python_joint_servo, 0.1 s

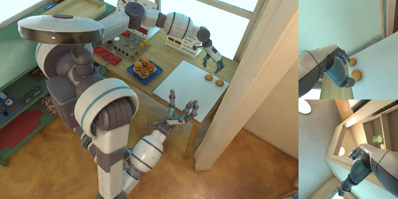R joints -19 18 -1 135 38 63 50, 325 -288 1249, 48 34 81, -7 -91 42, 119, tips 21 -14 152, 30 130 154, 6 130 154. L joints 97 13 -107 61 120 -41 -40, 814 -120 962, 0 -1 -100, -28 96 -1, 67, tips 21 -14 153, 34 -102 155, 9 -102 155. Torso joints 548. Base. Camera -79 -601 1998, 32 45 -83, 77 -64 -5
right.servo_j([-0.339, 0.315, -0.021, 2.362, 0.665, 1.102, 0.873])
right.gripper.move(0.119)
right.move_thumb(0.021, -0.014, 0.152)
right.move_index(0.030, 0.130, 0.154)
right.move_middle(0.006, 0.130, 0.154)
left.servo_j([1.696, 0.230, -1.865, 1.064, 2.092, -0.707, -0.706])
left.gripper.move(0.067)
left.move_thumb(0.021, -0.014, 0.153)
left.move_index(0.034, -0.102, 0.155)
left.move_middle(0.009, -0.102, 0.155)
torso.move(0.548)
base.move(0.000, 0.000, 0.000)

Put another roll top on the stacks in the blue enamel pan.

right.servo_j([-0.339, 0.315, -0.020, 2.363, 0.666, 1.102, 0.873])
right.move_middle(0.006, 0.130, 0.155)
left.servo_j([1.755, 0.239, -1.960, 1.146, 2.013, -0.588, -0.447])
left.move_thumb(0.021, -0.015, 0.153)
left.move_middle(0.009, -0.101, 0.155)
